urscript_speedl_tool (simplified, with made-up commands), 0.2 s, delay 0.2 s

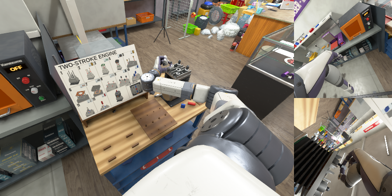R 145 416 667, 92 -8 38, -39 -2 92, 2, tips 18 34 106, 18 57 108, 6 45 63, -10 43 56, -22 42 51. L -575 170 -158, 0 100 0, 70 0 -72, 96, tips 15 12 123, 21 -106 124, 4 -106 125, -13 -107 122, -28 -104 102. Base. Head -44 47. Camera 685, 0 73 68, 100 0 0

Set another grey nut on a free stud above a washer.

right: speedl(in_tool([0.027, 0.002, -0.002, 0.00, 0.00, 0.00]), a=5)
right: rq_move(255)
right: set_thumb([0.000, 0.000, 0.000])
right: set_index([0.000, 0.000, 0.000])
right: set_middle([0.000, 0.000, 0.000])
right: set_ring([0.000, 0.000, 0.000])
right: set_little([0.000, 0.000, 0.000])
left: speedl(in_tool([0.000, 0.000, 0.000, 0.00, 0.00, 0.00]), a=5)
left: rq_move(0)
left: set_thumb([0.000, 0.000, 0.000])
left: set_index([0.000, 0.000, 0.000])
left: set_middle([0.000, 0.000, 0.000])
left: set_ring([0.000, 0.000, 0.000])
left: set_little([0.000, 0.000, 0.000])
set_base([0.000, 0.000, 0.00])
set_head([0.00, 0.00])
